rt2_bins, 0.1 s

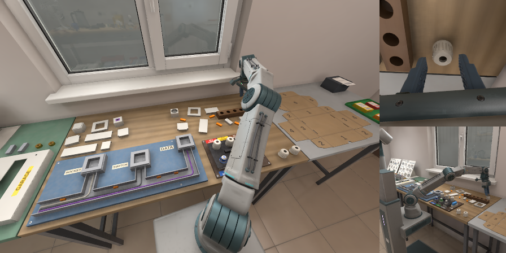R 616 -442 65, 2 -24 -97, 99 11 0, 45. Base. Camera 1 125 550, 68 -22 -70, -31 -95 0

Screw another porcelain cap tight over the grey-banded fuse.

0 128 126 122 128 128 128 151 128 128 128
